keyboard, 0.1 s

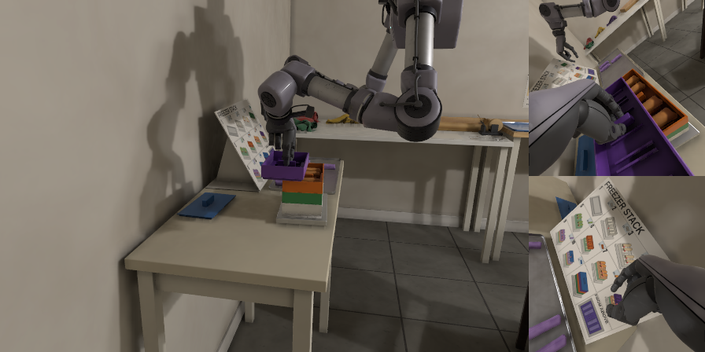R 32 265 1670, 4 100 4, -92 5 -40, 12, tips 15 28 124, 22 66 125, 5 44 74, -11 40 66, -27 37 59. L 63 288 1110, -1 100 0, -19 -1 -98, 7, tips 15 -36 124, 21 -58 125, 5 -58 125, -12 -42 56, -28 -40 51. Base. Camera 455, 0 29 96, 100 0 0

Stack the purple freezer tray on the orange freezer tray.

L> d11 w13 x7
